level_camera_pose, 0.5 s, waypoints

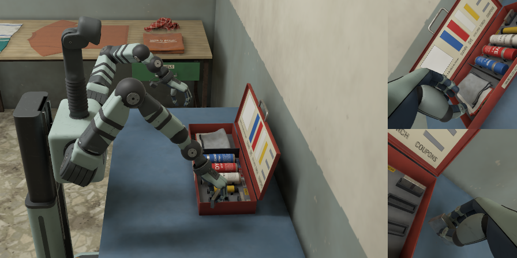R 109 1019 1240, -1 100 1, 94 1 -35, 6, tips 14 28 105, 19 47 106, 3 47 105, -10 46 101. L -28 907 1709, 9 100 -1, -99 9 9, 23, tips 13 -21 104, 18 -57 105, 3 -57 105, -11 -57 103. Base. Camera 1132, 1 52 86, 100 -3 0
R527755560499600501594501465006t500500500i500500500m500500500r500500500 L493727677509600499401509509023t500500500i500500500m500500500r500500500 B500500500

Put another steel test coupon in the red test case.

R535755574499600501600501490000t503527488i498481490m500496498r500498499 Li500499500
